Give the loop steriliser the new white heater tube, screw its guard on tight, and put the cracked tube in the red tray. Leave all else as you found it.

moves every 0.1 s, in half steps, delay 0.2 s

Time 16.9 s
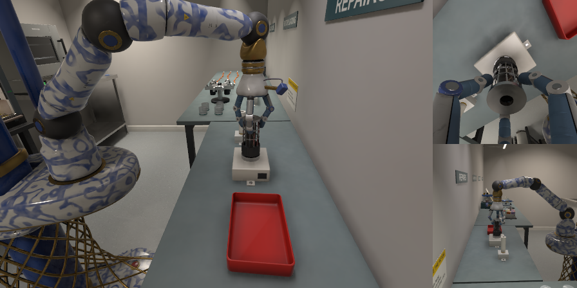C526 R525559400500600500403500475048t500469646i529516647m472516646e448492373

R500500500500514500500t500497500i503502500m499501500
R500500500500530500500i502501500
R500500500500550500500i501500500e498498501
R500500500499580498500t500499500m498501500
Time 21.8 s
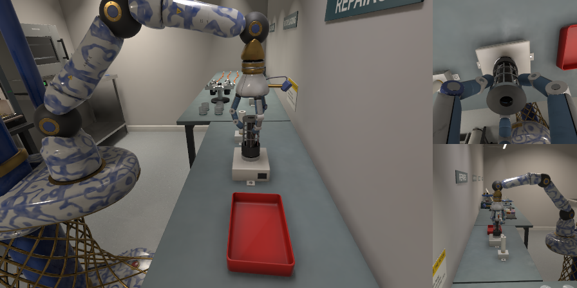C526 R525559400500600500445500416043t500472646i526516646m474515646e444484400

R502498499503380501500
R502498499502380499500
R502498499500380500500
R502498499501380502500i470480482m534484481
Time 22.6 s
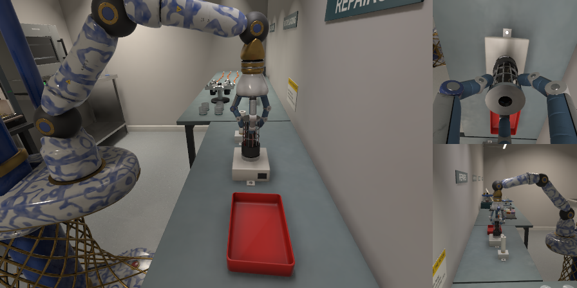C526 R524559399500600500593500464043t500471646i526515646m474514646e444485391

R503498501503380501500
R501498502503380501500
R501500502500380500500
R501500502500380500500
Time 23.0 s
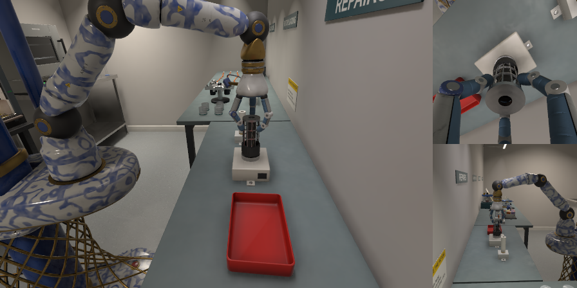C526 R524559399500600500586500551043t500471646i527514646m475514646e445485387

R501500502501380502500
R501500502499380503500
R499500503498380501500i468483482m531483482
R499500503500380500500
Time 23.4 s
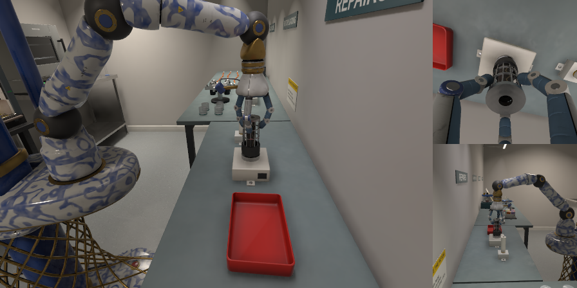C526 R525559399500600500514500599043t500471646i527514646m475515646e446487383

R500500500501382502500e505512472
R500500500501382502500
R500500500501380502500
R500498500500380500500
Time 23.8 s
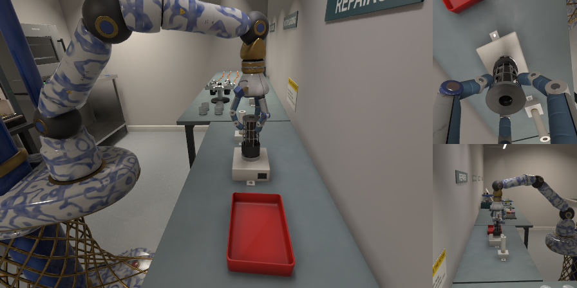C526 R525559399500600500432500573043t500471646i527515646m475515646e447489377

R500496500500380500500
R500492500500390500500
R500494500500430500500e506512486
hold
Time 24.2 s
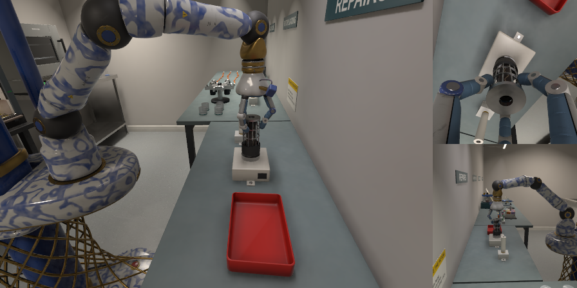C526 R525558399500600500400500493043t500471646i527515646m475515646e448491373

hold
R500498500500500500500
hold
hold
R500474500
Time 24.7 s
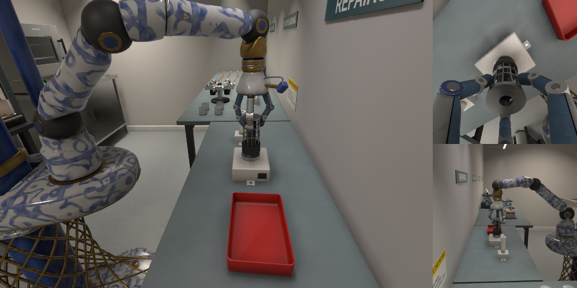C526 R525558399500600500404500472043t500471646i527515646m475515646e448492372

R500446500e499498503
R498412501e505504502
R498390501e512512510
R494390501500502500500e515510519
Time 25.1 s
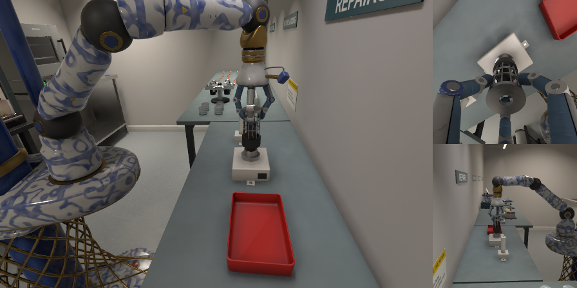C526 R525547399500600500404500472043t500471646i527515646m475515646e448492373

R486408503500506500500e510504519
R457442505498514501500e478478489
R425476508498522501500i467483481
R396498510500528500500
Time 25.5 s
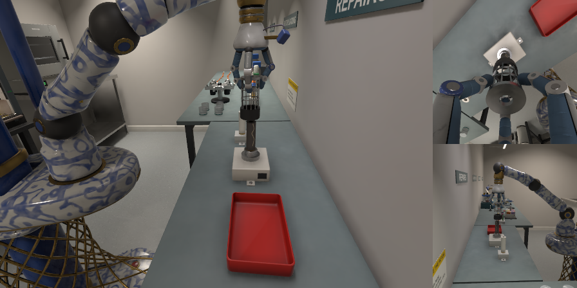C526 R521528400501600500403501477043t500471646i527515646m475515646e448491374

R385518514501532502500
R394550514501532502500
R413578511501526502500
R446602504502516504500e463492474
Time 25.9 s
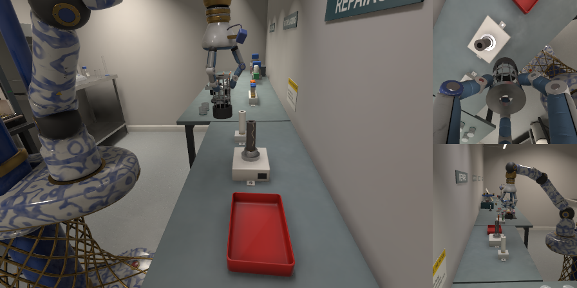C526 R498532403501600499400501499043t500472646i527515646m475515646e427478364

R474618503502508504500m531482481e502514474
R494624501
R498618501
R498598501
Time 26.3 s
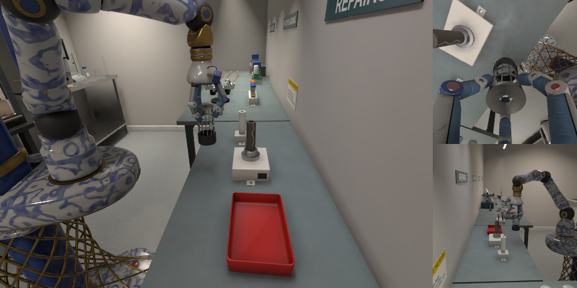C526 R491556403499600499400500507043t500471646i527515646m475515646e424479359

R497576499
R499550498
R500528500
R500510500
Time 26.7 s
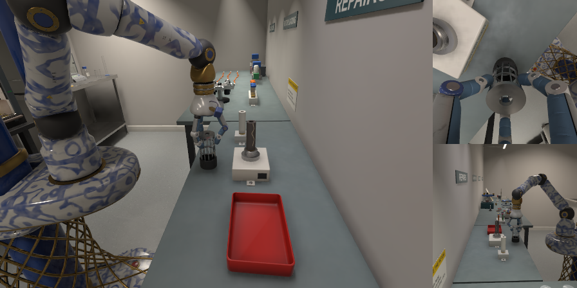C526 R491574403499600500400499507043t500471646i527515646m475515646e430484358

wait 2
Rt500513495i482491493m517490493
Rt500501500i499500500m501500500
R500502500t500499500i501500500m499500500
Rt500498500i501500500m499501500
R500500500t500498500i501500500m499500500
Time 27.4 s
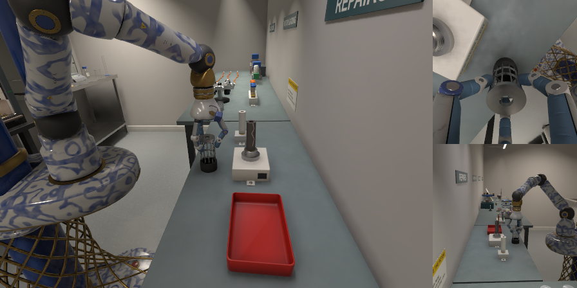C526 R491574404500600500400500507046t500470646i528516646m474516646e430484358

Rt500498500i501501500m499501500
R500496500t500494500i505503500m494503500
R500490500
R500464500i503502500
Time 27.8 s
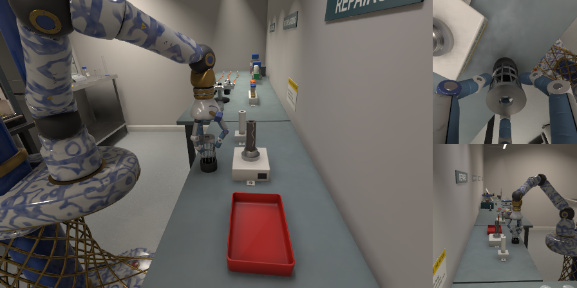C526 R491574404500600500400500507051t500467646i530517646m472517646e430484358

R502432499
R510404497500506500500t500499500
R525394496500514500500
R558412494500534500500e524502523
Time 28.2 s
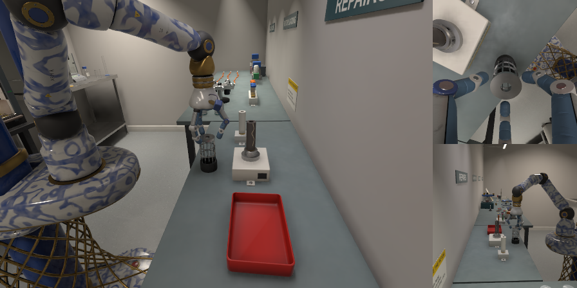C526 R492561403500600500400500509060t500463646i533519646m467519646e426480359

R595442490500552500500e562524530
R618468487500564500500e584542539
R618482487497566499500e591552547
R596508489497554499500
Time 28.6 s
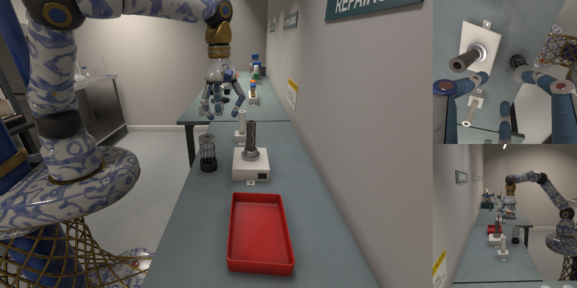C526 R509547401500600501409499542060t500462646i533519646m467519646e436484366

R569536493499538498500
R536562495499522498500
R511576499
R502568499
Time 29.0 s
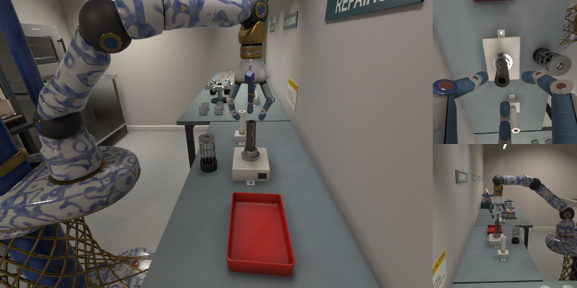C526 R524553400499600500425499567060t500462646i533519646m467519646e449493371

R499546498
R500522500
R500506500
hold
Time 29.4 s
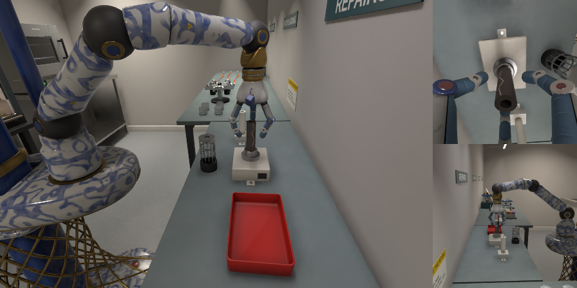C526 R525564399500600500426500567060t500462646i533519646m467519646e450495369

hold
Rt500502500i498499500m502499500
Rt500507500i493496500m507496500
Rt500511500i490494500m510494500
Rt500511500i490494500m510494500
Rt500511500i490494500m510494500
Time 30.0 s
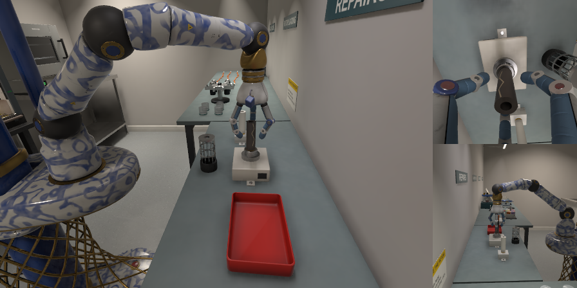C526 R525564399500600500426500567048t500468646i528516646m472517646e449495369

Rt500511500i490494500m510494500
Rt500502499i495497498m504497498
Rt500511496i485491493m515491493
Rt500518490i476487485m523487485
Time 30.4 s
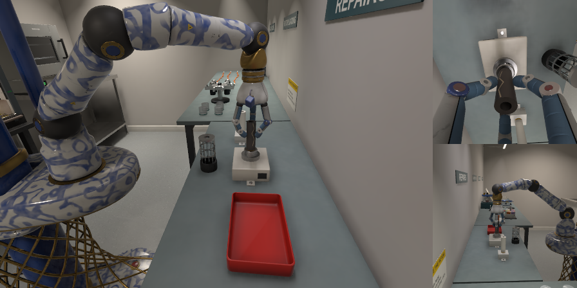C526 R525564399500600500426500567025t500480646i518510647m482511646e449495369

Rt500522489i474485483m526486483
R500496500i474486483m526486483
R500480500
R500458500i474485483
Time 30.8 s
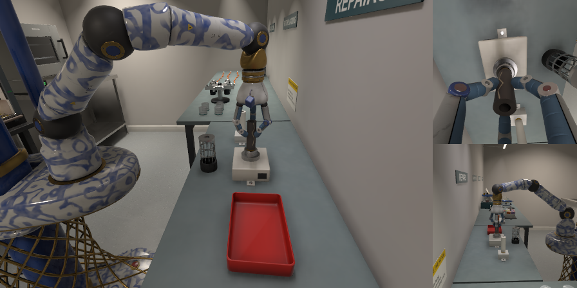C526 R525564399500600500426500567021t500482645i517509645m484509645e449495369

R499438498
R499430494t500521489i473484482m527485482
R497446470500498500500t500522487i472484480m528484480
R496470441500496500500
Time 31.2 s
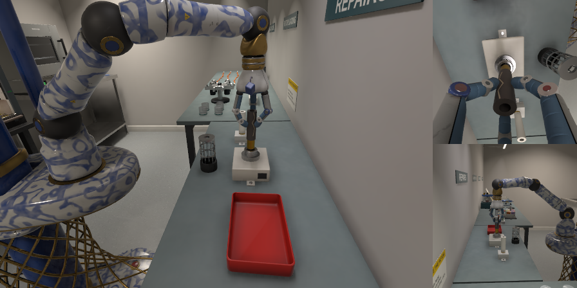C526 R525552399500600500426500567021t500482645i517509645m484509645e448493371

R494490408500494500500e481502456
R491500385500492500500
R490504376500492500500
R490504376498492501500
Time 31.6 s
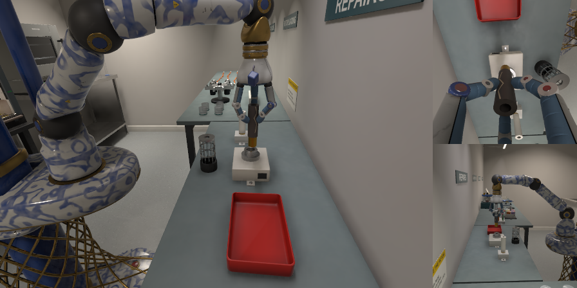C526 R523549381500600500423500564021t500482645i516509645m484509645e444492363

R490504376498490501500
R492504375500490500500
R491506378500492500500
R491514385498492501500
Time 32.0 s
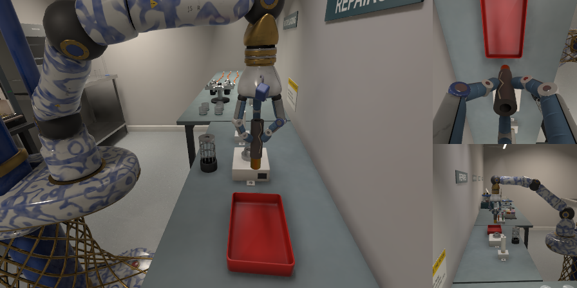C526 R522550353500600500419500558021t500482645i516509645m484509645e441495354

R493536411498494501500e499532464
R496556438e497532465
R500556470499498498500
R500540491
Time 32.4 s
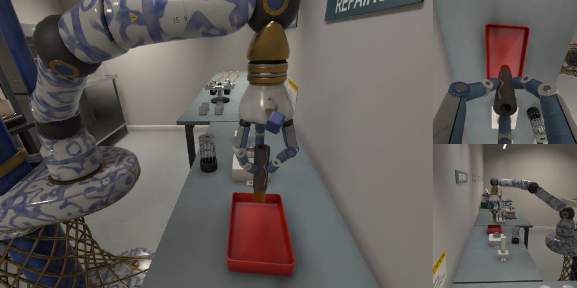C526 R520557333500600500416499555021t500482645i516509645m484509645e440502346

R498520501
hold
hold
R500498500
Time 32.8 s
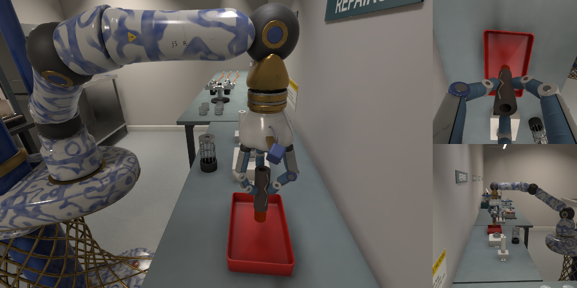C526 R520563332500600500416500554021t500482645i516509645m484509645e439503344

R500502500
R499520498
R499538498
R501546497
R499544498
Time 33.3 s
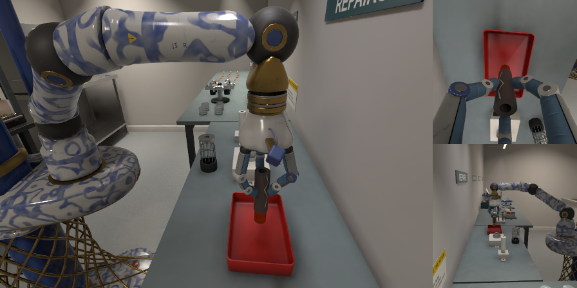C526 R520566332500600500416500554021t500482645i516509645m484509645e439504343

R499534498
R500522500500500500500
hold
hold
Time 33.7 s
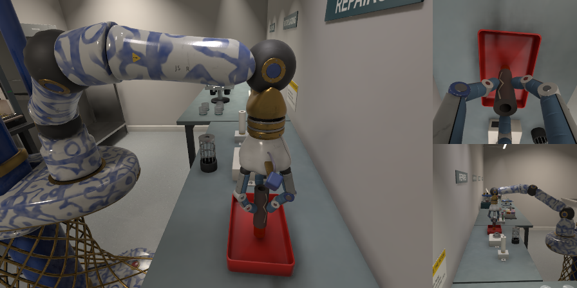C526 R520574332500600500416500554021t500482645i516509645m484509645e439506342

R500502500
hold
Rt500517491i478486486m522488486
Rt500506497i492495496m508496496
Rt500499500i500501500m499500500
Rt500499500i501501500
Rt500498500i501501500m499501500
Rt500498500i501501500m499501500
Rt500494500i505503500m495503500
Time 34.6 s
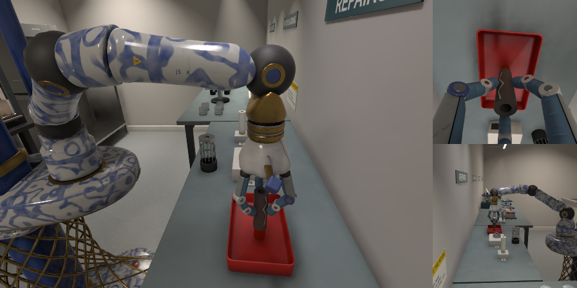C526 R520575332500600500416500554025t500480645i518511646m482510645e439506342

Rt500487501i512507500m488507501
Ri511506501m489506501
Rt500492501
Rt500496501
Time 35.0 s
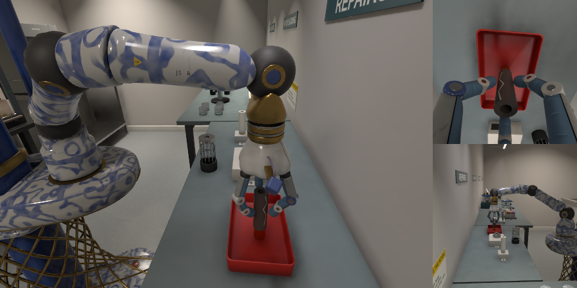C526 R520575332500600500416500554042t500471645i525515646m475514646e439506342

hold
R500494500
R500468500
R499436503
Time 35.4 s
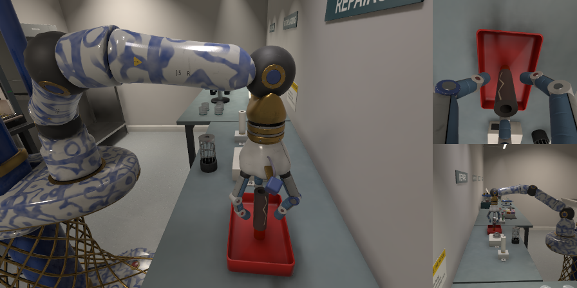C526 R520575332500600500416500554053t500465647i530517647m470517646e439506342

R500410509
R500402521500496500500
R502428554500488500500
R503460587499482503500e501478527
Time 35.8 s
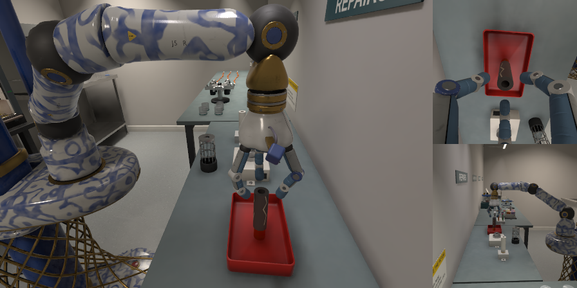C526 R520558334501600500415500553054t500465647i530517647m470517646e440501346

R504484614499478503500
R505496624500476500500
R504498630502476499500
R504498630503476501500
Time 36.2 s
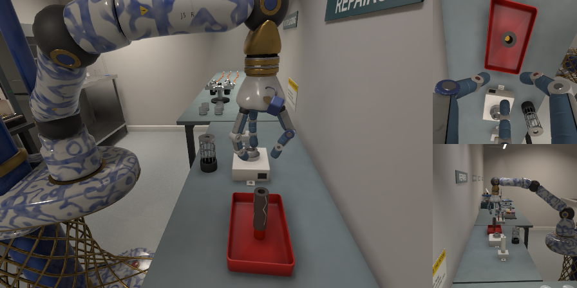C526 R521552357500600499408500539054t500465647i530517647m470517646e440495353

R504500630503474501500
R504500630500474500500e524500541
R504500630500476500500
R504500630502476499500
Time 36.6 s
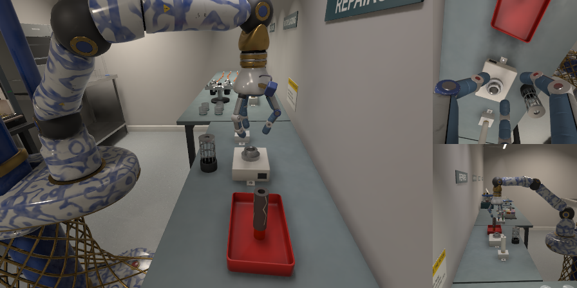C526 R521552385500600499402500521054t500465647i530517647m470517646e444493362

R505498629502474499500
R505498629500474500500
R505500629500474500500
R504500630502476499500
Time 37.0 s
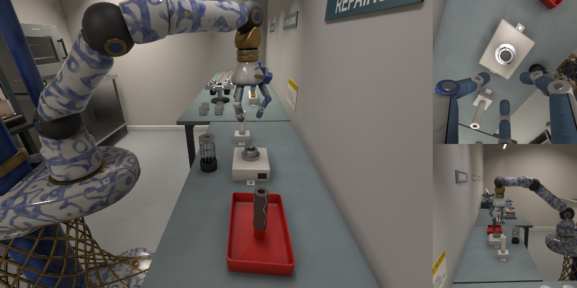C526 R522552413500600499400500502054t500465647i530517647m470517646e451495375

R504498630502476499500
R504500627502476499500e532536589
R504504614500478500500
R502508592500482500500
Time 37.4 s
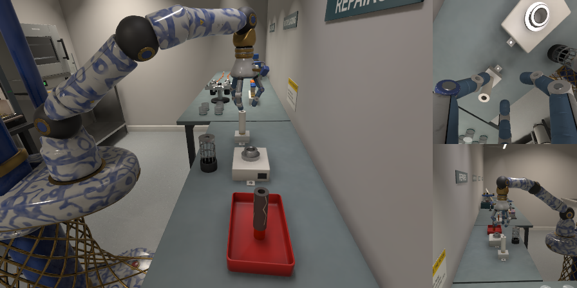C526 R523552441500600500401500484054t500465647i530517647m470517646e458500394

R501518556502488499500
R502526524
R501518506
hold
